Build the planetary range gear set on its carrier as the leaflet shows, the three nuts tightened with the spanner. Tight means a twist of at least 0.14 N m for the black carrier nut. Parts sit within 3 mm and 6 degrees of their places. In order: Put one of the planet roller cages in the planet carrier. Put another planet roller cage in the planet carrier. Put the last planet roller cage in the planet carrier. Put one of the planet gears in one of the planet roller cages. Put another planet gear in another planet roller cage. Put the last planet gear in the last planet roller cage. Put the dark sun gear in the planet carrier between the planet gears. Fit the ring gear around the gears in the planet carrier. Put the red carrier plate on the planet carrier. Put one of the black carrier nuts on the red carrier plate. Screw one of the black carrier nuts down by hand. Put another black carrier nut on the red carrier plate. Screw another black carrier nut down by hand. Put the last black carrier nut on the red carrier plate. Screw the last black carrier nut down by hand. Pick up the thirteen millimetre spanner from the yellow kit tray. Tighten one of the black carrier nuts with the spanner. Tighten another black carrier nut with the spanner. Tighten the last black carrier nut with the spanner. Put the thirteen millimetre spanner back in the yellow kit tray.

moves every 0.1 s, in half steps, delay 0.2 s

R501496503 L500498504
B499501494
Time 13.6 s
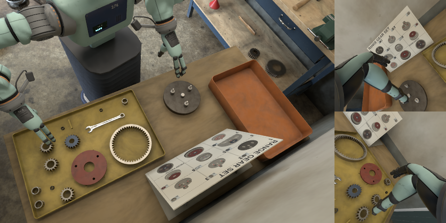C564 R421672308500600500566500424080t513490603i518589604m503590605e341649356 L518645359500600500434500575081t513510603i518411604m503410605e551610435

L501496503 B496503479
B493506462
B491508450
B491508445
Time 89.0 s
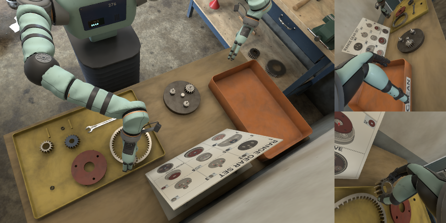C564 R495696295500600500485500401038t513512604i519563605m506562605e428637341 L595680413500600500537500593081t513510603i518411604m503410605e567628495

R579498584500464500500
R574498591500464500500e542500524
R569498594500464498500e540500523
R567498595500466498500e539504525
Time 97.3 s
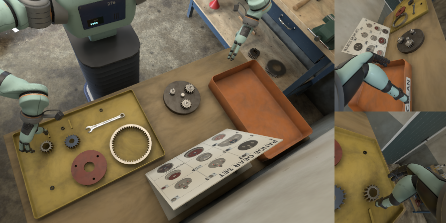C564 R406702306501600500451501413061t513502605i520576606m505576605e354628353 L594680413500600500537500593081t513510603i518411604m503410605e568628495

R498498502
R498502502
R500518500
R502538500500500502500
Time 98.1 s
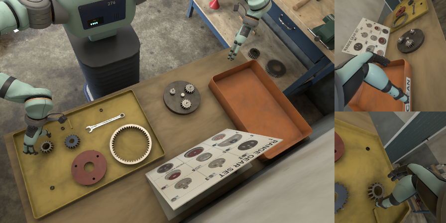C564 R407712306499600500450500413061t513502605i520576606m505576605e358631349 L594680413500600500537500593081t513510603i518411604m503410605e568628495

R498514502
hold
hold
hold
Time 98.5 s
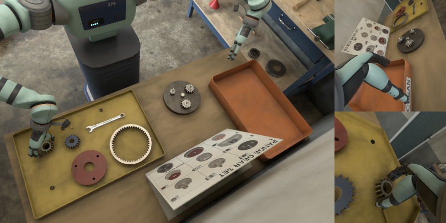C564 R406718306500600500451500413061t513502605i520576606m505576605e359633348 L594680413500600500537500593081t513510603i518411604m503410605e568628495

hold
hold
R500498502
R502498502
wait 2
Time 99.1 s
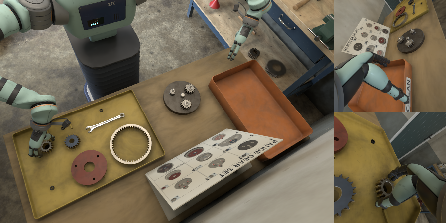C564 R407718306500600500451500413061t513502605i520576606m505576605e360633347 L594680413500600500537500593081t513510603i518411604m503410605e568628495

hold
Rt500503500i500497500m500495500
hold
Rt500504500m500495500
Rt500503500i500497500m500495500
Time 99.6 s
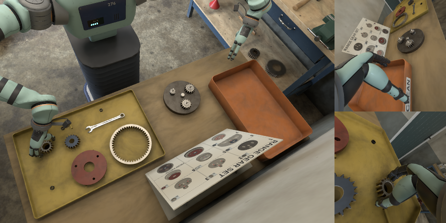C564 R407718306500600500451500413056t513504605i520574606m505572605e360633347 L594680413500600500537500593081t513510603i518411604m503410605e568628495

Rt500503500m500495500
Rt499503500i500497500m500495500
Rt499504500i500497500m500495500
Ri500497500m500499500
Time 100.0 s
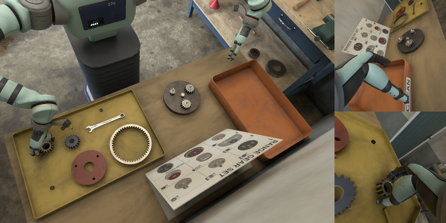C564 R407718306500600500451500413049t513507605i520571606m505567606e360633347 L594680413500600500537500593081t513510603i518411604m503410605e568628495

Rt500504500i500496500
Rt500499500i500495500
Ri500495500
Rt500502499i500498499m500498499
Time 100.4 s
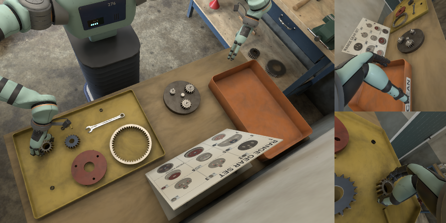C564 R407718306500600500451500413044t512510605i520567606m505566606e360633347 L594680413500600500537500593081t513510603i518411604m503410605e568628495

Rt501512499i499496499m500494499
Rt502520497i499493499m500491498
R498486502t502521497i499491499m500491498
R498466502t501521496i499488498m500489497
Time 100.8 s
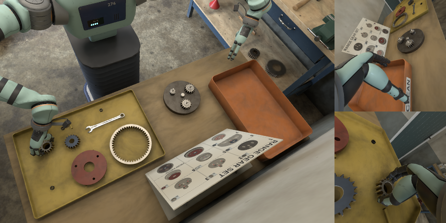C564 R407719306500600500451500413040t513512604i520565605m505564605e360633347 L594680413500600500537500593081t513510603i518411604m503410605e568628495

R502436500t501514498i500491499m499492498
R504406501
R530404503500496500500t501517497i500491499m499491498
R569430503500490500500t501519496i500490498
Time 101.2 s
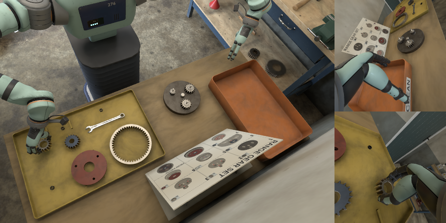C564 R407706306500600500451500413039t513512605i520565605m506563605e356629351 L594680413500600500537500593081t513510603i518411604m503410605e568628495

R602458501500484500500t501521496i499489498m500490497
R617482500500484500500e592482457
R620494503500484500500
R618496504500482500500i500490498m499489497
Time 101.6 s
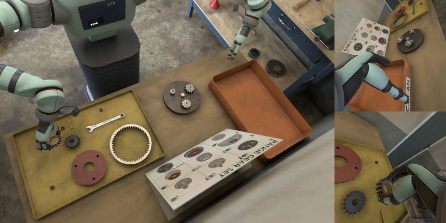C564 R428696306500600500459500409038t513512604i519564605m506563605e369624345 L594680413500600500537500593081t513510603i518411604m503410605e568628495

R618494504498482500500
R618496504498482498500
R617496508498482498500
R616496514498482498500
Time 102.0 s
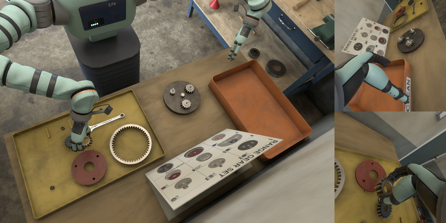C564 R455696306499600500472500404038t513512605i519563605m506563605e392624339 L594680413500600500537500593081t513510603i518411604m503410605e567628495

R616498524500480498500
R612498538500480498500
R605498553498480498500
R596496567498480498500
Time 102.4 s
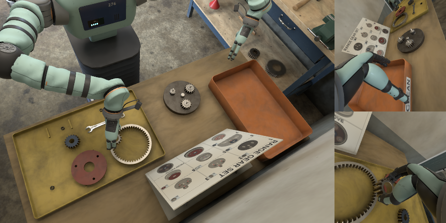C564 R481696312499600501486500401038t513512605i519563605m506563605e413627339 L595680413500600500537500593081t513510603i518411604m503410605e568628495

R587498579498480498500
R578500590498480498500
R571498594500482498500
R566498599500482498500
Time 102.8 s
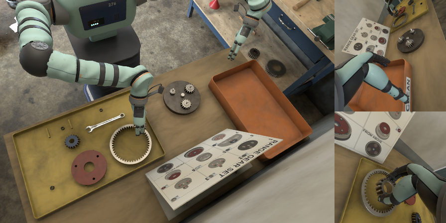C564 R501697329499600500501500400038t513512605i519563605m506563605e430628344 L595680413500600500537500593081t513510603i518411604m503410605e567628495

R565500601500482498500
R565498601500482498500
R563498601500484500500
R562498598500484500500
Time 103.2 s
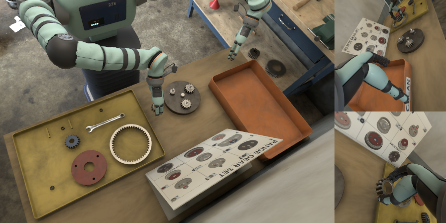C564 R516698351500600500514500401038t513512605i519563605m506563605e445628354 L595680413500600500537500593081t513510603i518411604m503410605e567628495

R554500588500484498500
R545502574500486498500
R531506552500490498500
R514514528
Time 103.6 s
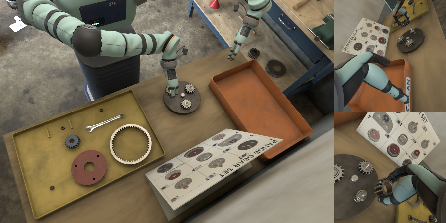C564 R529698370499600499525500403038t513512605i519563605m506563605e457631366 L595680413500600500537500593081t513510603i518411604m503410605e568628495

R502516511
R498506502
hold
hold
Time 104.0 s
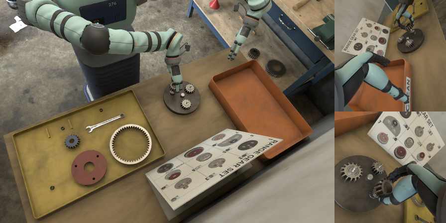C564 R532702374500600500527500404038t513512605i519563605m506563605e460633368 L594680413500600500537500593081t513510603i518411604m503410605e568628495

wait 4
Rt502521496i501492499m498489497
R496494501
hold
hold
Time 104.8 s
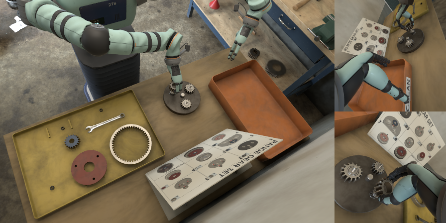C564 R532702374500600500527500404038t513512605i520564605m506563605e460633368 L595680413500600500537500593081t513510603i518411604m503410605e568628495

R494508501500498500500
R494520501500496502500
R496524499
R496524499
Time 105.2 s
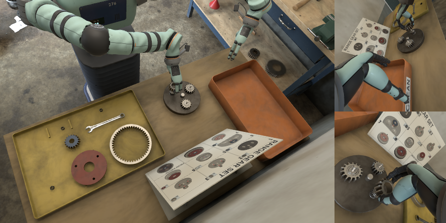C564 R531703374499600499528500404038t513512605i521564606m505562605e460634368 L594680413500600500537500593081t513510603i518411604m503410605e568628495

R496520501
R496516501
R496516501
R496516501
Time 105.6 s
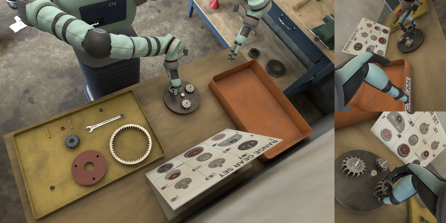C564 R531709374499600499529500404038t513512605i522564606m504562605e460638368 L595680413500600500537500593081t513510603i518411604m503410605e568628495

R496514501
R496512501
R496506501
Rt500521496i498490498
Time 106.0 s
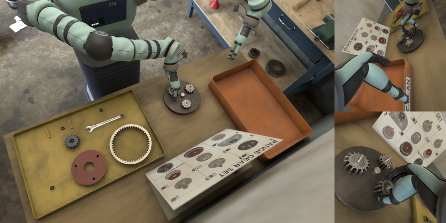C564 R531713374499600500529500404038t514512605i522564606m505562605e461641368 L595680413500600500537500593081t513510603i518411604m503410605e568628495

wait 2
R496498499t500511498i499495499m500495498
Rt501500500i501500500m500499500
Rt500499500i500501500m500501500
Rt500499500i500502500m500502500
Rt499499500i500502500m500502500
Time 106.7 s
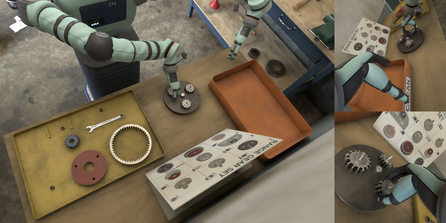C564 R531714374499600500529500404042t514510605i522566605m505564605e461641368 L594680413500600500537500593081t513510603i518411604m503410605e568628495

R498496502t499498500i500503500m500503500
Rt499493500i500508500m500511500
Rt499486499i499512500m500515500
Rt499489500i499511500m500513500
Rt499495500i499506500m501507500
Ri499502500
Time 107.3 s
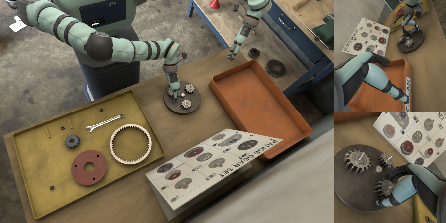C564 R531714374499600499529500404064t513500604i521577606m505576605e461641368 L594680413500600500537500593081t513510603i518411604m503410605e568628495

hold
hold
hold
R496484501
R496464501
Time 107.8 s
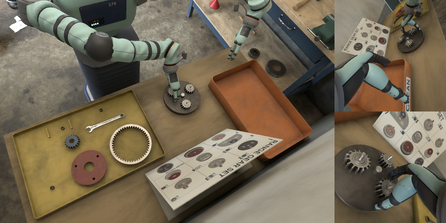C564 R531714374499600499529500404070t512497605i520581606m506580605e461641368 L594680413500600500537500593081t513510603i518411604m503410605e568628495

R491438494
R483412486500502498500
R463420463500506498500
R437454432502510500500
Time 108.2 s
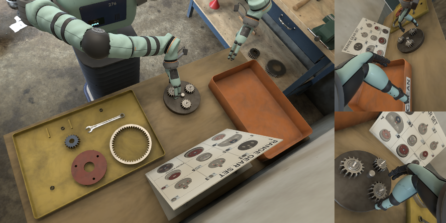C564 R529701372500600499529499404070t512497605i520580606m506581605e458632366 L595680413500600500537500593081t513510603i518411604m503410605e568628495

R422484410502514500500
R417496405500516500500
R415498407500516502500
R412498408500514502500
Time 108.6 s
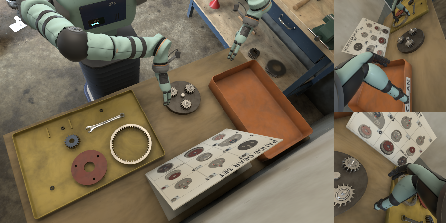C564 R515696354501600500520500402070t512497605i520580606m506581605e443626353 L594680413500600500537500593081t513510603i518411604m503410605e568628495

R409498414500514502500
R403498421500516502500
R398500427500516500500
R392502434500516500500e406508470
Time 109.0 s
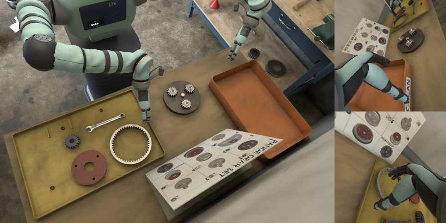C564 R495696335500600500509500400070t512497605i520580606m506581605e424624343 L594680413500600500537501593081t513510603i518411604m503410605e568628495

R388502444500516502500e404508478
R384502453502516502500e402498490
R379502462502516502500
R378502470500516502500
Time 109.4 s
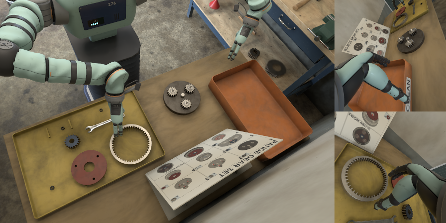C564 R471696322501600500497500400070t512497605i520580606m506581605e402624339 L594680413500600500537500593081t513510603i518411604m503410605e568628495

R379498472500514502500
R381502475500514502500
R390504477500514502500
R408506481500512500500
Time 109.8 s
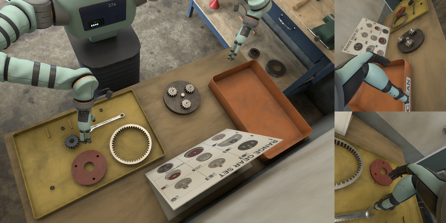C564 R445697316500600500486500401070t512497605i520580606m506581605e378625342 L594680413500600500537500593081t513510603i518411604m503410605e567628495

R433512487502508500500
R464518494
R486518499500502502500
hold
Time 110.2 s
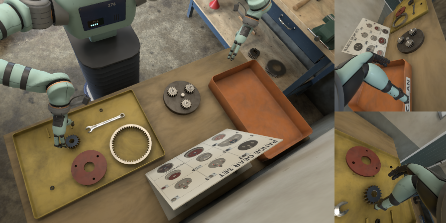C564 R430700312501600500480501402070t512497605i520580606m506581605e366627346 L594680413500600500537500593081t513510603i518411604m503410605e568629495

hold
hold
R498518502
R498540502
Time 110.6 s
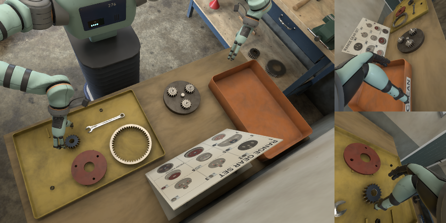C564 R430701312500600500480500402070t512497605i520580606m506581605e366628346 L594680413500600500537500593081t513510603i518411604m503410605e568628495

R498554502
R498560502
R498548502
R498530502
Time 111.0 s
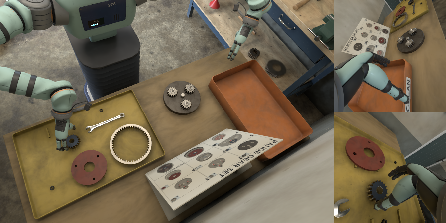C564 R430713312500600500480500402070t512497605i520580606m506581605e369633343 L594680413500600500537500593081t513510603i518411604m503410605e568629495

R498514502
hold
hold
hold
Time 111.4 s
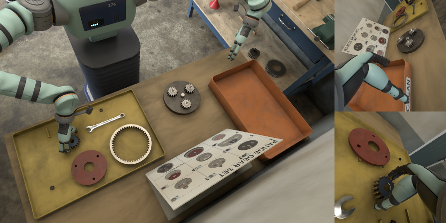C564 R430718312500600500480500402070t512497605i520580606m506581605e370635341 L594680413500600500537500593081t513510603i518411604m503410605e567628495

Rt500504500i500496500m500495500
hold
Rt500504500i500496500
Rt500504500i500496500m500495500
Rt500504500i500496500m500495500
Rt500504500i500496500m500495500
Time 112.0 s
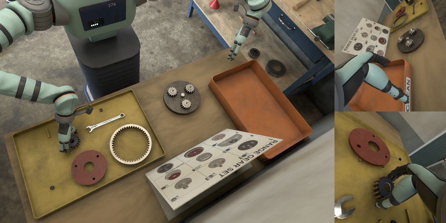C564 R430717312500600500480500402059t513503605i520575606m506574606e370635342 L594680413500600500537500593081t513510603i518411604m503410605e568628495

Rt500504500i500496500m500500499
Rt500504500i500496500m500501500
Ri500499500m500497500
Rt501514499i499494500m500491499
Rt501524497i499488499m500487498
Rt501527496i499486499m500486497
R500486502t501528495i499484498m500485497
R500464502t502527494i498483498e501478506
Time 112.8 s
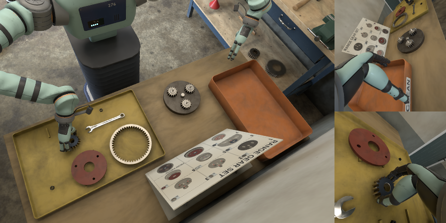C564 R430718312500600500480500402048t513509605i521571605m505568605e370635342 L594680413500600500537500593081t513510603i518411604m503410605e568628495

R502434502t503528493i497482497m500487497
R505404503
R531406509500494500500
R573432514500484500500
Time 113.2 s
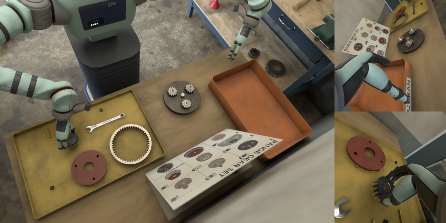C564 R430705313500600500480500402047t512509604i521571605m505567605e368628344 L594680413500600500537500593081t513510603i518411604m503410605e568628495

R605462518500476500500
R618484521500474500500
R620494521500474500500
R617496525500472500500e598504483
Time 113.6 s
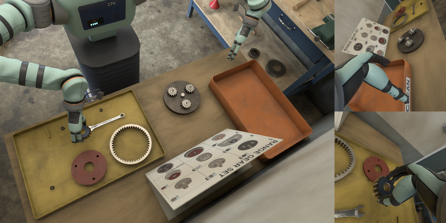C564 R451696316500600500495500400047t513509604i521571605m505567605e382625341 L594680413500600500537500593081t513510603i518411604m503410605e568628495

R617494529498472498500e594504491
R616494532498472498500
R612496538500472498500
R611496544500472498500
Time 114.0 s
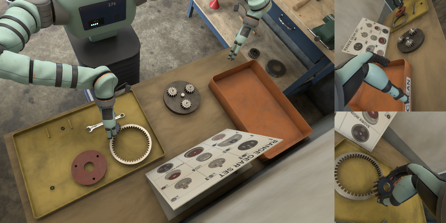C564 R478696322499600500516500401047t513509604i521571605m505567605e404626338 L594680413500600500537500593081t513510603i518411604m503410605e567628495

R607498553498472498500
R603498562498472498500
R599498570499472496500
R593498577501472496500
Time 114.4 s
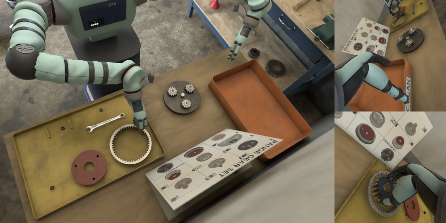C564 R502696333498600500536500407047t513509604i521571605m505567605e423629341 L595680413500600500537500593081t513510603i518411604m503410605e567628495

R588498582500472498500
R585498585498472498500
R583500587498472498500
R581500584500474498500
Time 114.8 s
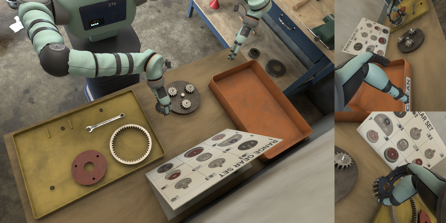C564 R523697351499600500555500417047t513509604i521571605m505567605e440633349 L595680413500600500537500593081t513510603i518411604m503410605e567628495

R573498576500476498500
R561498565500480498500
R543502547501486496500
R522510528501490496500
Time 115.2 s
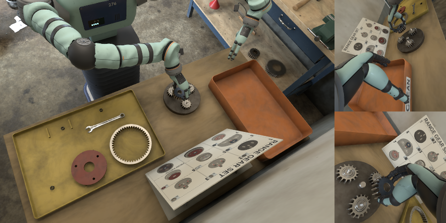C564 R539698368498600500569501428047t513509604i521571605m505567605e454638359 L595680413500600500537500593081t513510603i518411604m503410605e567628495

R508510512
R500504502
hold
hold
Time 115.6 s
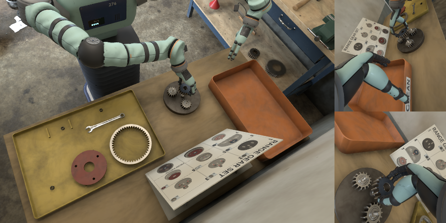C564 R543701371500600500572500431047t513509604i521571605m505567605e456641362 L594680413500600500537500593081t513510603i518411604m503410605e567628495

hold
R496502501498504500500e506500508
R496512501496506499500e510506510
R498520502498504500500e510512510
R496524501
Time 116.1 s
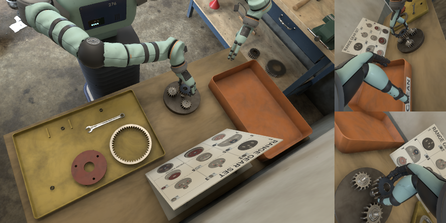C564 R543702371500600499571500429047t513509604i521571605m505567605e457641363 L595680413500600500537500593081t513510603i518411604m503410605e567628495

R496520501
R496516501
R498512502
R498510502
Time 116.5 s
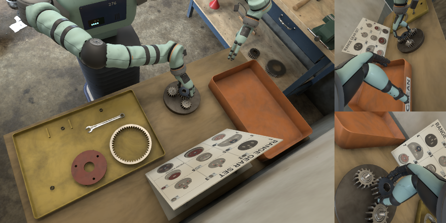C564 R543708371500600499570499429047t513509604i521571605m505567605e458644363 L595680413500600500537500593081t513510603i518411604m503410605e568628495

hold
R498498502
hold
hold
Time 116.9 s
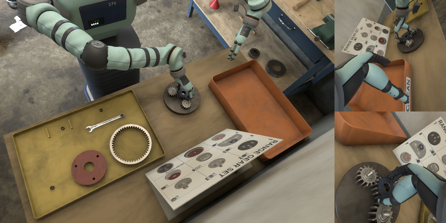C564 R543710371500600499570499429047t513509604i521570605m505567605e458646363 L595680413500600500537500593081t513510603i518411604m503410605e568628495

R496496501t502522497i498487499m501492499
Rt500508500i499496500m500497500
Rt500499500i500501500m500501500
Rt500499500i500501500m500501500
